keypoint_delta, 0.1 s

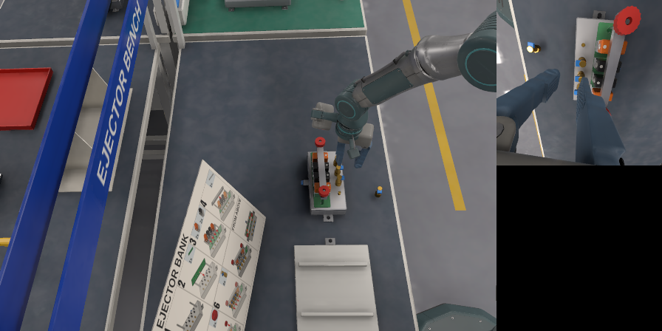R 197 1109 754, -2 100 1, -97 -2 24, 34. Base. Camera 1227, -5 83 56, 100 6 0

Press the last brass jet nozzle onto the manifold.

R533509490492499482510499521 B500500500
